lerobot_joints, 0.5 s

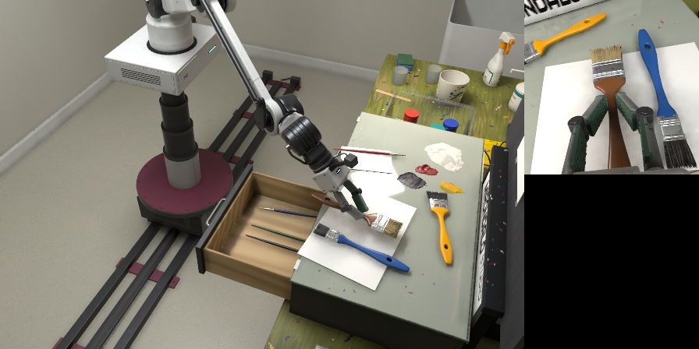R joints 39 69 116 27 50 141, 901 -586 171, 72 -12 -68, -17 -99 0, 14. Torso joints 391. Camera 953 -1432 1051, -26 68 -68, 93 36 1
{"j1.pos": 38.7, "j2.pos": 69.5, "j3.pos": 116.5, "j4.pos": 27.2, "j5.pos": 50.3, "j6.pos": 141.2, "grip.pos": 11, "t1.pos": 390.7}

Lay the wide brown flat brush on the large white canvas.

{"j1.pos": 38.0, "j2.pos": 74.6, "j3.pos": 114.7, "j4.pos": 27.0, "j5.pos": 50.3, "j6.pos": 141.5, "grip.pos": 23, "t1.pos": 390.6}
